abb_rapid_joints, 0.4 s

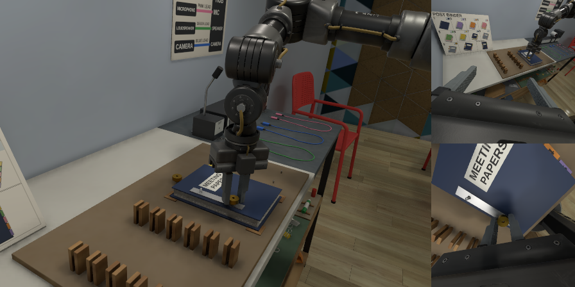R joints 96 20 -112 106 -70 0 55, 487 -150 61, 0 0 -100, -87 -50 0, 24. L joints -34 61 71 140 -60 27 -97, 357 378 307, 62 -70 -37, -77 -64 -6, 110. Torso joints 732. Base. Camera 448 435 419, 14 -91 -38, -98 -19 9
T_ROB_R: MoveAbsJ [96.3,20.1,-111.5,106.0,-70.0,0.3,55.0], vmax, fine, tool0;
T_ROB_R: g_MoveTo 23.9;
T_ROB_L: MoveAbsJ [-33.6,60.9,70.7,139.8,-60.3,26.6,-96.8], vmax, fine, tool0;
T_ROB_L: g_MoveTo 110.0;
Set_torso [732.2];
Set_base [0.0,0.0,0.0];

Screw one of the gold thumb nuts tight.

T_ROB_R: MoveAbsJ [96.5,20.1,-111.7,106.1,-69.8,0.6,105.8], vmax, fine, tool0;
T_ROB_R: g_MoveTo 0.0;
T_ROB_L: MoveAbsJ [-33.6,60.9,70.9,139.8,-60.3,26.6,-96.7], vmax, fine, tool0;
